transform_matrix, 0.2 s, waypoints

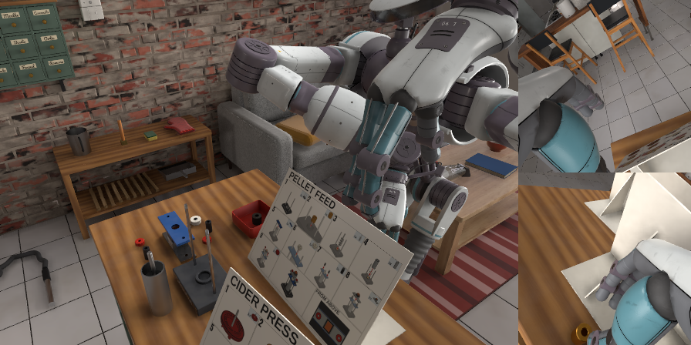R 365 279 130, 0 2 -100, 85 53 1, 42, tips 22 27 153, 34 89 155, 9 89 155. L 679 524 576, 0 0 -100, -98 -19 0, 119, tips 21 14 152, 30 -130 154, 6 -130 154. Base. Camera 989 773 793, -40 -76 -51, -87 48 -3
right matrix: -0.527 0.850 -0.001 0.365 0.850 0.527 0.015 0.279 0.013 0.007 -1.000 0.130; gripper: 0.042; thumb: 0.022 0.027 0.153; index: 0.034 0.089 0.155; middle: 0.009 0.089 0.155
left matrix: 0.195 -0.981 0.000 0.679 -0.981 -0.195 -0.001 0.524 0.001 0.000 -1.000 0.576; gripper: 0.119; thumb: 0.021 0.014 0.152; index: 0.030 -0.130 0.154; middle: 0.006 -0.130 0.154
base: 0.000 0.000 0.000

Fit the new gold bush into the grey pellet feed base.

right matrix: -0.520 0.854 0.000 0.366 0.854 0.520 0.015 0.278 0.013 0.008 -1.000 0.125; gripper: 0.047; thumb: 0.022 0.024 0.153; index: 0.034 0.092 0.155; middle: 0.009 0.092 0.155
